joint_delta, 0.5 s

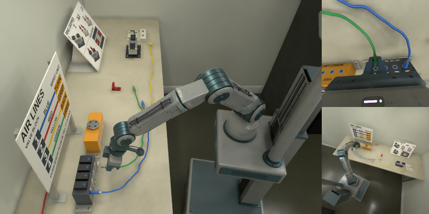R joints -47 42 -22 85 12 37 13, 621 337 65, 32 7 -94, -20 98 1, 14. Torso joints 480. Base. Camera 361 852 976, 8 -70 -71, -99 -15 4

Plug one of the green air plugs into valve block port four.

R503511500490501499503487 B500500500
